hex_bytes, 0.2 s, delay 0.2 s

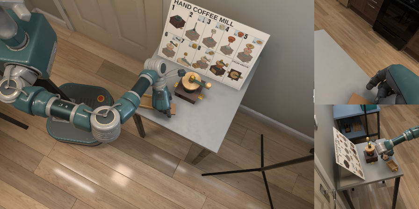R 37 1241 364, 26 96 -2, -5 0 -100, 44, tips 15 6 124, 15 87 126, 6 43 74, -10 40 66, -21 39 59. Base. Camera 1283, -2 96 29, 100 2 0

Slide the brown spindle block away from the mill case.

80B7FC8788097D57E693C80582E80380A7DA805800800800800800800800800800800800800
